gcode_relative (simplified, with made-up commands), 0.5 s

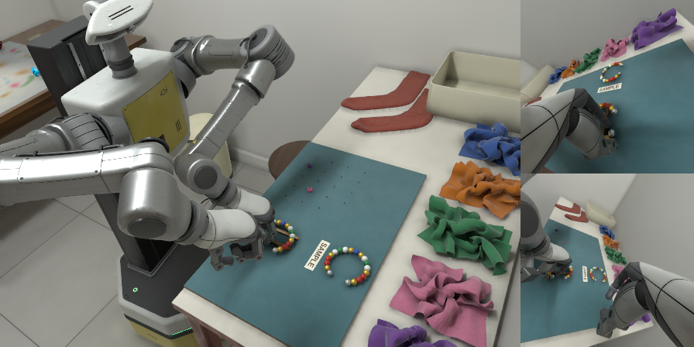R 592 -359 202, 0 0 -100, 64 77 0, 9, tips 17 33 122, 18 69 124, 7 47 80, -11 43 71. L 520 -188 31, -4 -2 -100, -88 -48 4, 12, tips 15 -31 134, 16 -71 135, 7 -47 75, -11 -44 69. Camera 888 -717 786, -41 64 -65, 89 45 -11

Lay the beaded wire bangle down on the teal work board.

T2 G91 G1 X-8.7 Y9.6 Z77.4 A0.0 B0.0 C0.0 S11.0
T2 M100 (middle) -0.9 -1.5 2.6
T2 M100 (ring) 0.0 -0.2 1.3
